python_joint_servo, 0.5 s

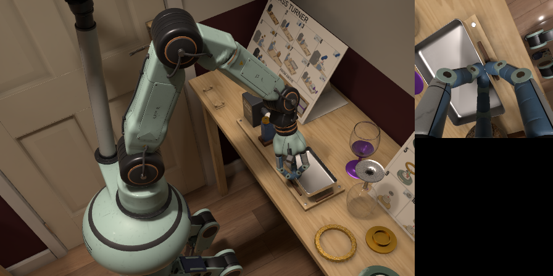R joints 11 10 123 -30 38 -108, 351 -162 68, -2 -34 -94, -52 81 -28, 0, tips 0 -7 146, 8 5 146, -6 2 145. Torso joints 178. Base. Camera -72 -762 1101, 19 63 -75, 90 -42 -13
arm.servo_j([0.200, 0.175, 2.148, -0.529, 0.656, -1.883])
arm.gripper.move(0.000)
arm.move_thumb(0.000, -0.007, 0.146)
arm.move_index(0.008, 0.005, 0.146)
arm.move_middle(-0.006, 0.002, 0.145)
torso.move(0.178)
base.move(0.000, 0.000, 0.000)

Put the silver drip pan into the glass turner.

arm.servo_j([0.207, 0.200, 2.126, -0.493, 0.666, -1.958])
arm.gripper.move(0.005)
arm.move_thumb(0.000, 0.007, 0.138)
arm.move_index(-0.011, -0.007, 0.133)
arm.move_middle(0.010, -0.006, 0.134)
